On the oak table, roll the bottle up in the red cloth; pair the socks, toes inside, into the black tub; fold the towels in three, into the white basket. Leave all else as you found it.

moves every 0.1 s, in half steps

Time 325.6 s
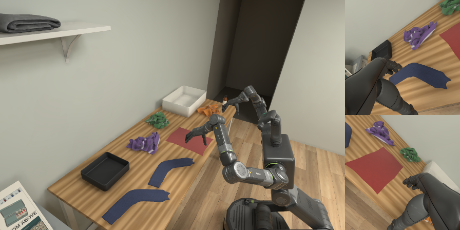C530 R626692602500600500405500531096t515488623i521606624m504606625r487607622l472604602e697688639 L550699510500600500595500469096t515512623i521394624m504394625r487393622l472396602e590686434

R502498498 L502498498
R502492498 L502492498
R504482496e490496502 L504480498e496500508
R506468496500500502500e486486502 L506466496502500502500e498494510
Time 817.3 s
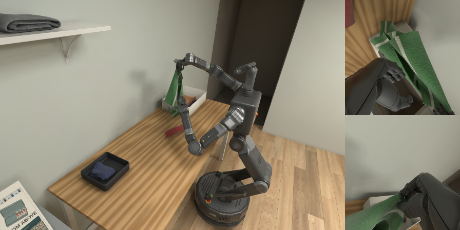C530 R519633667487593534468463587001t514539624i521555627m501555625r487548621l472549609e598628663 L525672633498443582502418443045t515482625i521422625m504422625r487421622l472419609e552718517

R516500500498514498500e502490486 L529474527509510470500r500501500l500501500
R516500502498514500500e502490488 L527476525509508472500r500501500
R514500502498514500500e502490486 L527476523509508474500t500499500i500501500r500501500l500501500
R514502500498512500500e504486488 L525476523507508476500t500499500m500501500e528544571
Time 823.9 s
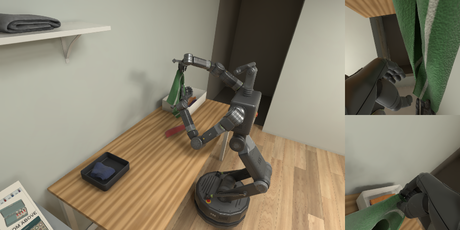C530 R523634666494594534482465592001t514539624i521555627m501555625r487548621l472549609e599623658 L534661647486432572438450440043t515482625i521424625m504424625r487424622l472422609e560728548

L505488524513526474500e482484510
L505486524511524474500e484484518
L505486526510522478500e486484518
R504496500 L505482524508518482500e482480516
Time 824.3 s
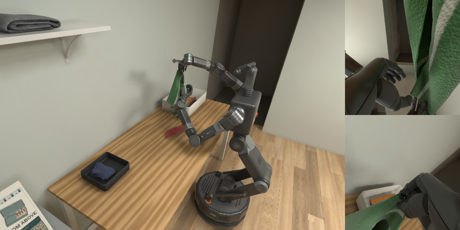C530 R523634666494594534482466592001t514539624i521555627m501555625r487548621l472549609e599623658 L534659651486429569421466448043t515482625i521424625m504424625r487424622l472422609e557725550

L503480524506514488500e478476512
L503478524502510492500e476472511
L499474524502508494500e474468513
L497472526502508494500e472466513
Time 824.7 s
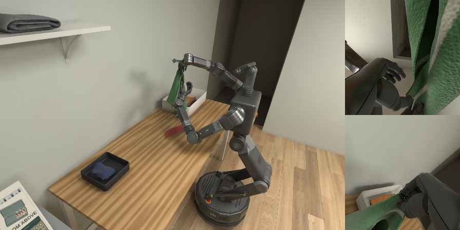C530 R523634666494594534482466592001t514539624i521555627m501555625r487548621l472549609e599623658 L534655656486428568415473454043t515482625i521424625m504424625r487424622l472422609e553720553

L497470526502506494500e472464513
L497470524500506494500e474464513
L498472520500504494500e478468512
L498478516500504496500e484476512
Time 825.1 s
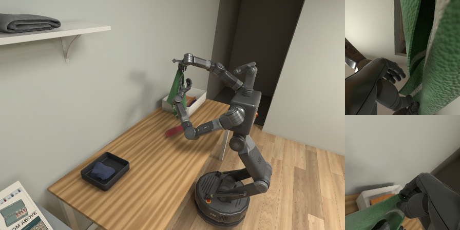C530 R523634666494594534482466592001t514539624i521555627m501555625r487548621l472549609e599623658 L532650661485428568412478457043t515482625i521424625m504424625r487424622l472422609e548713555

L502486510e490484508
L502492504
hold
hold
hold
